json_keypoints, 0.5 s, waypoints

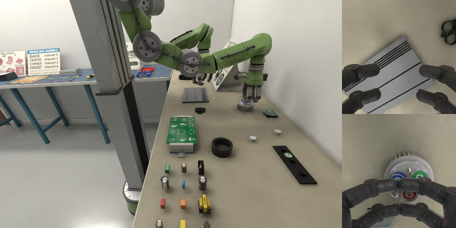R 567 -67 52, 0 0 -100, 8 100 0, 1, tips 18 -9 130, 18 8 131, -18 7 129, -18 -6 130. L 351 66 105, 0 0 -100, -60 -80 -1, 47, tips 18 32 131, 18 -31 131, -18 -31 131, -18 32 131. Base. Camera 273 -784 413, -12 85 -51, 99 9 -8
{"right": {"points": [567.5, -66.3, 171.6, 566.3, -77.3, 51.6, 568.1, -56.5, 51.5], "thumb": [18.4, -9.3, 130.5], "index": [18.4, 7.6, 131.0], "middle": [-18.4, 6.5, 129.5], "ring": [-18.4, -5.8, 129.6]}, "left": {"points": [350.3, 65.7, 224.9, 330.5, 39.4, 104.7, 370.9, 93.2, 105.1], "thumb": [18.4, 31.9, 130.9], "index": [18.4, -31.4, 130.7], "middle": [-18.4, -31.4, 130.7], "ring": [-18.4, 31.5, 130.6]}, "base": [0.0, 0.0, 0.000]}

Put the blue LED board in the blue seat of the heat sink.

{"right": {"points": [568.4, -66.6, 165.6, 567.1, -76.2, 45.6, 568.7, -56.2, 45.7], "thumb": [18.4, -5.5, 128.3], "index": [18.4, 1.6, 127.8], "middle": [-18.4, 2.7, 127.3], "ring": [-18.4, -1.8, 127.6]}, "left": {"points": [350.0, 65.7, 224.9, 330.2, 39.3, 104.7, 370.8, 93.5, 105.2], "thumb": [18.4, 31.6, 132.4], "index": [18.4, -31.6, 130.3], "middle": [-18.4, -31.6, 130.3], "ring": [-18.4, 31.6, 130.3]}, "base": [0.3, 0.2, 0.001]}
